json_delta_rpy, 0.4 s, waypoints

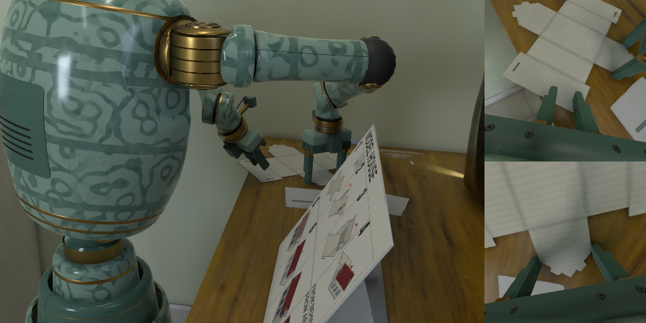R 527 -216 14, 0 0 -100, 93 -37 0, 80. L 423 -92 42, 63 -7 -77, -11 -99 0, 26. Base. Camera -559 -959 566, 68 64 -37, 69 -72 3

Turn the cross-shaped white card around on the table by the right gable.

{"right": {"position": {"x": -2.8, "y": 2.9, "z": 0.0}, "rotation": {"roll": -0.2, "pitch": -0.4, "yaw": 16.0}, "grip": 0.69}, "left": {"position": {"x": 2.7, "y": -5.7, "z": -10.0}, "rotation": {"roll": -0.3, "pitch": -1.5, "yaw": 0.0}}, "base": {"forward": 0.0, "left": -0.1, "turn_left": 0.0}}
